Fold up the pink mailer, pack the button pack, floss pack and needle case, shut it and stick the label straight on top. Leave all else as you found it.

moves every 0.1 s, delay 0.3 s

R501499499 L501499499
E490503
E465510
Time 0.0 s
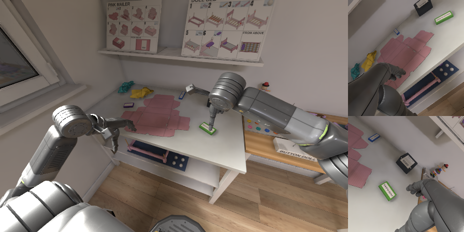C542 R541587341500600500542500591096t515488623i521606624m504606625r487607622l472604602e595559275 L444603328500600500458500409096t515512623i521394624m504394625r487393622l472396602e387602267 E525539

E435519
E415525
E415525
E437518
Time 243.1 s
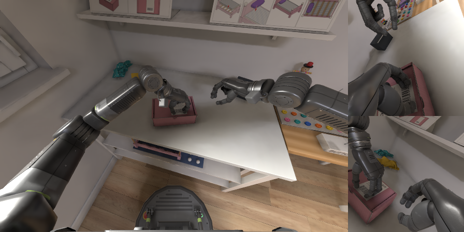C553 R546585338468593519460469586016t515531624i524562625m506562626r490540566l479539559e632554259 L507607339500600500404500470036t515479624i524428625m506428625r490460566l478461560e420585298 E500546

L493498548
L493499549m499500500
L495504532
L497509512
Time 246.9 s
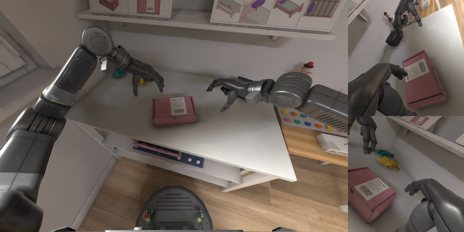C553 R545585337468593518459469586090t515494624i524599625m507599626r490540566l479539559e632554258 L474580344501600501404501471091t515506624i524401626m506400625r490460566l478461560e402571294 E500546

hold
hold
hold
hold
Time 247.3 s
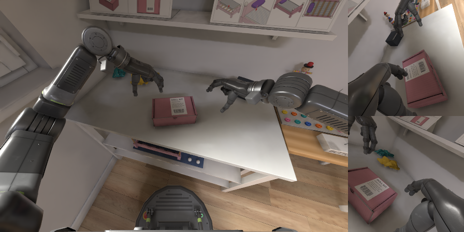C553 R545585337468593518460469586090t515494624i524599625m507599626r490540566l479539559e632554258 L474580344500600501404501471091t515506624i524401626m506400625r490460566l478461560e402571294 E500546

hold
hold
hold
hold
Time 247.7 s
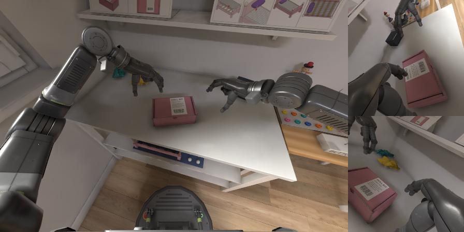C553 R545585337468593518460469586090t515494624i524599625m507599626r490540566l479539559e632554258 L474580344500600501404501471091t515506624i524401626m506400625r490460566l478461560e402571294 E500546

hold
hold
hold
hold
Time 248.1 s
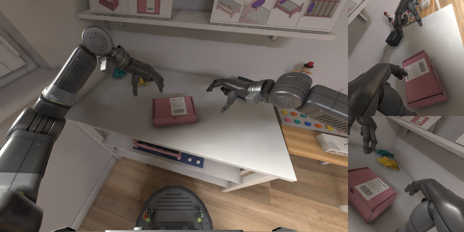C553 R545585337468593518460469586090t515494624i524599625m507599626r490540566l479539559e632554258 L474580344500600501404501471091t515506624i524401626m506400625r490460566l478461560e402571294 E500546

done
